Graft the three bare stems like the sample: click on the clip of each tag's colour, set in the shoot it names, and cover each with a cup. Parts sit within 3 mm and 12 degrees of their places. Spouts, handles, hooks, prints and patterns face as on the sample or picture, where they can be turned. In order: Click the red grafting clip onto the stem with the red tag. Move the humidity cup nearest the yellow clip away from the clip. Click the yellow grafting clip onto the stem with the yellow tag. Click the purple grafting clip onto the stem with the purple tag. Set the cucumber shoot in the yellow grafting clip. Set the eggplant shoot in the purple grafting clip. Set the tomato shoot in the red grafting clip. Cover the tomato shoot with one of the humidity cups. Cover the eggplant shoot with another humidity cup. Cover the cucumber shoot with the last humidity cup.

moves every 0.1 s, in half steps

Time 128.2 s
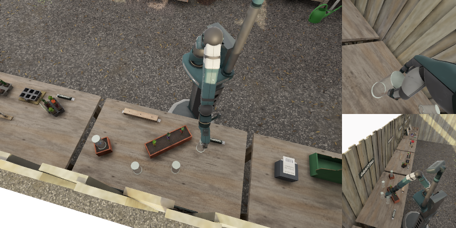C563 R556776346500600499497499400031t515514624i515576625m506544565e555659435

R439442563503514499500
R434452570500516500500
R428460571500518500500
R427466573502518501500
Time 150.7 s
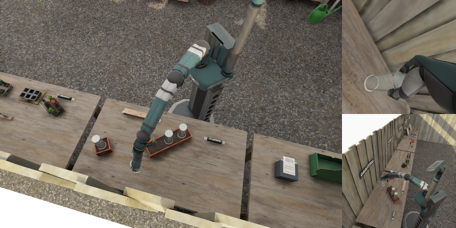C563 R453796316466594504488500401032t515514624i515576625m506545564e512714413

R517402520
R521406529
R529412539500498500500
R538420548
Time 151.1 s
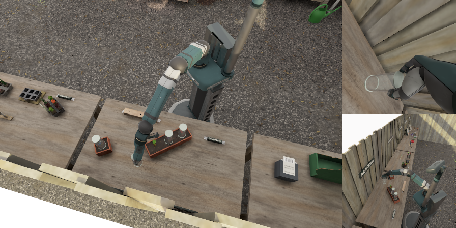C563 R458777323466594503489499401032t515514624i515576625m506545564e516693418

R546430559
R552442566503498499500
R556454571
R557462573501498498500
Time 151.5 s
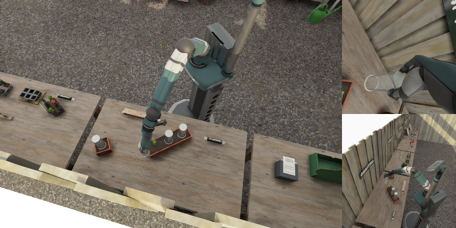C563 R469766336466594503490500400032t515514624i515576625m506545564e524673429

R555468573
R553474569501498498500
R545484558503498499500
R536494545503498499500
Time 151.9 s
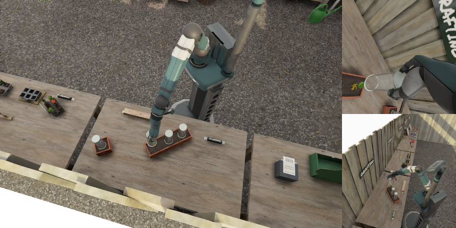C563 R479761350466594503492500400032t515514624i515576625m506545564e531661440

R522504527
R511510514
R503508504
R500504500
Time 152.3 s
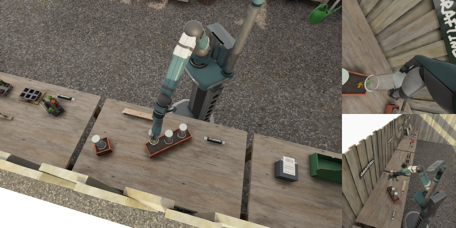C563 R482763352466594503492500400032t515514624i515576625m506545564e533659442

R500502500
hold
hold
hold
R500512500
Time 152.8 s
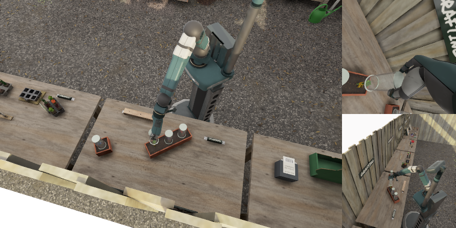C563 R482763352466594503492500400032t515514624i515576625m506545564e532659442

R500524500
R500542500
R500556500
R500568500
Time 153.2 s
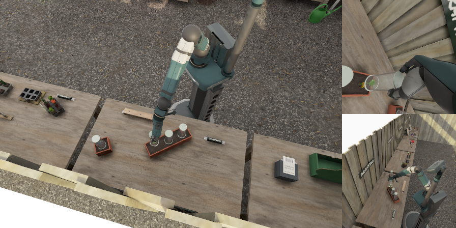C563 R482772352466594503492500400032t515514624i515576625m506545564e530662438

R500574500
R500574500
R500572500
R502562501t501507499
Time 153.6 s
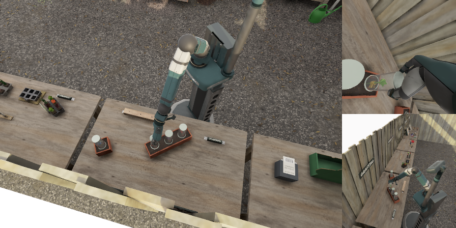C563 R482788352466594503492500400032t515514624i515576625m506545564e527670431

R502550501
R500534500
R499522502
R500512500
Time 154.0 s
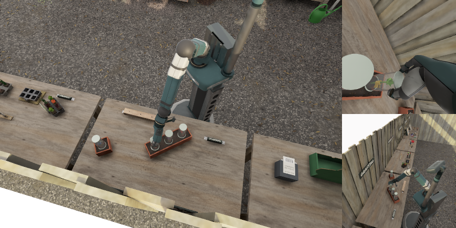C563 R482795352466594503492500400031t516514624i515576625m506545564e524674428

R500508500
R500506500
hold
hold
Rt501505500i500495500
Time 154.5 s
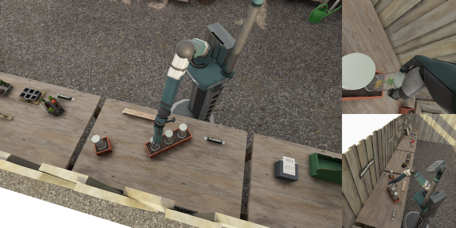C563 R482795352466594503492500400031t515514624i515576625m506545564e524675427

Rt500502500i500498500
Rt500499500i500501500
Rt500497500i500503500
Rt500495500i500505500
Rt500492500i500509500m500499504
